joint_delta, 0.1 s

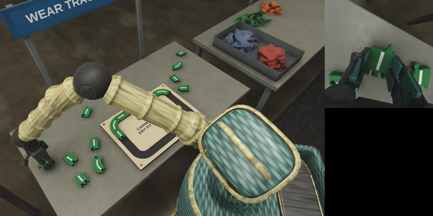R joints 128 -1 7 84 -7 -44 -51, 860 -156 42, 0 0 -100, 87 -49 0, 43. Torso joints 635. Base. Camera 221 263 1090, 9 -62 -78, -99 -14 0

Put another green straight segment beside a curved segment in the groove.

R528504490524511496525491 B500500500
